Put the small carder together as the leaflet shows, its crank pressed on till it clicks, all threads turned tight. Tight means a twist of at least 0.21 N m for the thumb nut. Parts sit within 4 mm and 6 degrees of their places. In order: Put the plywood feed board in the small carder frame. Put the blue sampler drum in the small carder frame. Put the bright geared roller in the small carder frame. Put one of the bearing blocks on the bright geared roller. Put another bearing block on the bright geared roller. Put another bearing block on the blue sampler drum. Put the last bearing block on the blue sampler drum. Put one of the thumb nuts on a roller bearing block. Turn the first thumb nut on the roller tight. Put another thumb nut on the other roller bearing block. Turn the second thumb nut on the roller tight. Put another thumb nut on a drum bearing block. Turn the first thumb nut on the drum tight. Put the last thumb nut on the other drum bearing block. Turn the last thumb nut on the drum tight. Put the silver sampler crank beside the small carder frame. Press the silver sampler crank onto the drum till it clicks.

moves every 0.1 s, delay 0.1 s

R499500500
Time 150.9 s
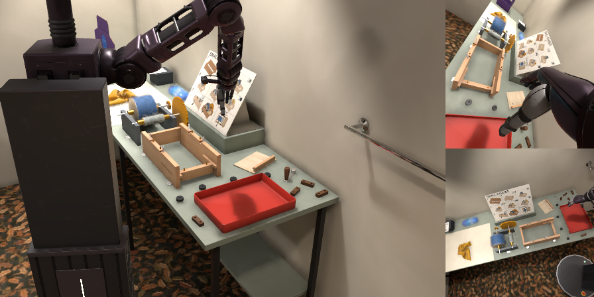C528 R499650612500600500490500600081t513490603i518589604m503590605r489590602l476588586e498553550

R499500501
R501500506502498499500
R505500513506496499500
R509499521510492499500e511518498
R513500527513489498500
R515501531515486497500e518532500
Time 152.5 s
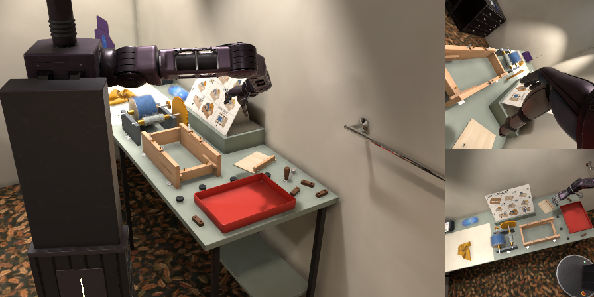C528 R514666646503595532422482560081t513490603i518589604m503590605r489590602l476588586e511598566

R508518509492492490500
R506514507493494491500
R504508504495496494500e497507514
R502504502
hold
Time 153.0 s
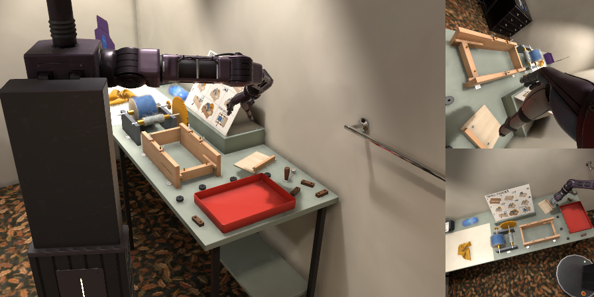C528 R517674649512597523414499551081t513490603i518589604m503590605r489590602l476588586e510604575

R499500499500500499500
hold
hold
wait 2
R498499500
R497499499
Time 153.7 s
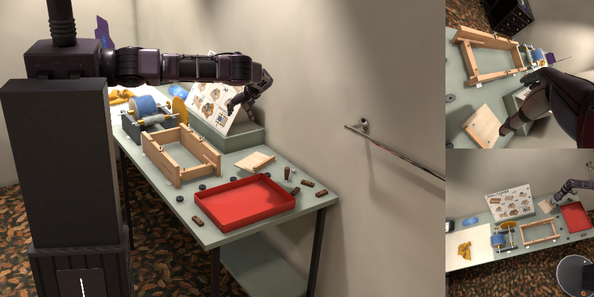C528 R518674650513597523414500551081t513490603i518589604m503590605r489590602l476588586e510604574

hold
hold
hold
hold
B507498496
B520495488
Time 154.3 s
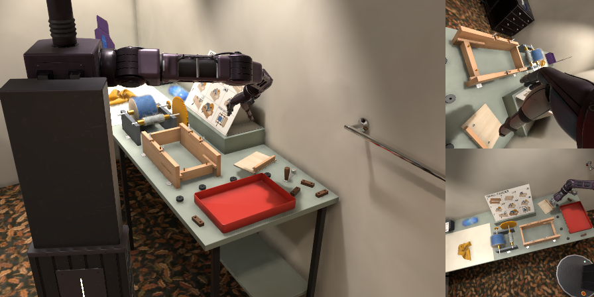C528 R518674649513596523414500551081t513490603i518589604m503590605r489590602l476588586e510604575

B534491478
R500502506499500500500 B546488471
B554486466
B558485464
B555485466
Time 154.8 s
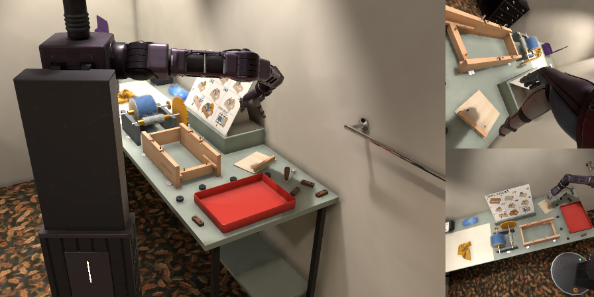C528 R533674661515597521420500560081t513490603i518589604m503590605r489590602l476588586e518604587

B549487469
B538490475
B525494484
hold
hold
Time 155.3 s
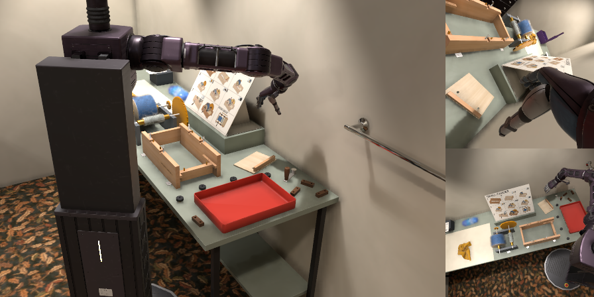C528 R546674668517597519425500566081t513490603i518589604m503590605r489590602l476588586e525604594

hold
R498499499
hold
hold
hold
